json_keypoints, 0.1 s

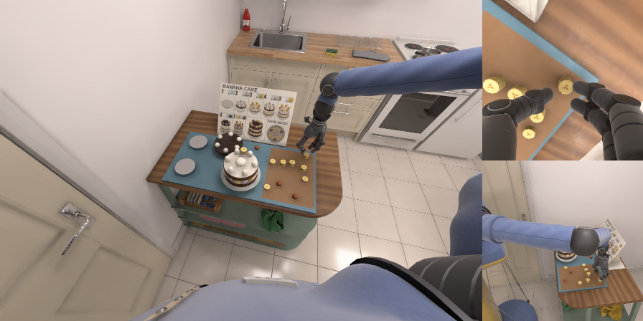R 740 -453 900, -1 -1 -100, 17 -99 1, 27, tips 0 -26 176, 15 25 178, -15 24 178. Base. Head -8 51. Camera 132 -20 1635, 62 -8 -78, -14 -99 -1
{"arm": {"points": [741.1, -451.9, 1019.9, 736.4, -429.4, 899.8, 744.4, -476.1, 900.0], "thumb": [0.0, -25.7, 176.4], "index": [15.2, 24.5, 178.0], "middle": [-15.2, 23.9, 178.1]}, "base": [0.0, 0.0, 0.000], "head": [-0.138, 0.891]}

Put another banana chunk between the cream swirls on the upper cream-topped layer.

{"arm": {"points": [740.7, -453.4, 1015.1, 736.4, -431.0, 894.9, 744.5, -477.9, 895.4], "thumb": [0.0, -25.1, 176.4], "index": [15.2, 23.7, 177.9], "middle": [-15.2, 23.6, 178.1]}}
